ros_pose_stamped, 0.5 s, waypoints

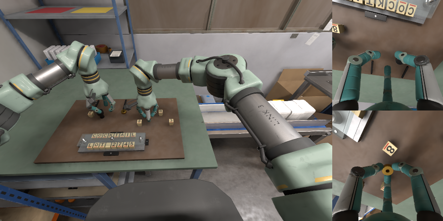R 551 57 947, 0 0 -100, 99 11 0, 24, tips 0 -20 147, 18 10 147, -17 10 147. L 561 251 1005, 0 0 -100, -64 76 0, 38, tips 0 27 147, 23 -13 146, -24 -14 147. Base. Head -3 45. Camera 109 -3 1426, 70 -4 -71, -6 -100 0
right_pose: {position: {x: 0.5508, y: 0.0566, z: 0.9466}, orientation: {x: 0.665, y: 0.747, z: -0.001, w: 0.000}}
right_gripper: {position: 0.0237}
right_thumb: {thumb_x: 0.0000, thumb_y: -0.0199, thumb_z: 0.1467}
right_index: {index_x: 0.0177, index_y: 0.0098, index_z: 0.1468}
right_middle: {middle_x: -0.0169, middle_y: 0.0095, middle_z: 0.1469}
left_pose: {position: {x: 0.5614, y: 0.2510, z: 1.0054}, orientation: {x: -0.343, y: 0.939, z: 0.001, w: 0.001}}
left_gripper: {position: 0.0385}
left_thumb: {thumb_x: 0.0000, thumb_y: 0.0274, thumb_z: 0.1469}
left_index: {index_x: 0.0233, index_y: -0.0135, index_z: 0.1464}
left_middle: {middle_x: -0.0236, middle_y: -0.0138, middle_z: 0.1466}
base: {forward: 0.0000, left: 0.0000, turn_left: 0.000}
head: {pan: -0.060, tilt: 0.782}

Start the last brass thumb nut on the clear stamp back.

right_pose: {position: {x: 0.4569, y: 0.0779, z: 1.0109}, orientation: {x: 0.484, y: 0.875, z: 0.000, w: 0.001}}
right_gripper: {position: 0.0087}
right_thumb: {thumb_x: 0.0000, thumb_y: -0.0169, thumb_z: 0.1458}
right_index: {index_x: 0.0122, index_y: 0.0071, index_z: 0.1446}
right_middle: {middle_x: -0.0129, middle_y: 0.0075, middle_z: 0.1451}
left_pose: {position: {x: 0.5609, y: 0.2510, z: 1.0058}, orientation: {x: -0.343, y: 0.939, z: 0.001, w: 0.001}}
left_thumb: {thumb_x: 0.0000, thumb_y: 0.0275, thumb_z: 0.1469}
left_index: {index_x: 0.0234, index_y: -0.0136, index_z: 0.1463}
left_middle: {middle_x: -0.0237, middle_y: -0.0139, middle_z: 0.1466}
base: {forward: -0.0001, left: 0.0000, turn_left: 0.000}
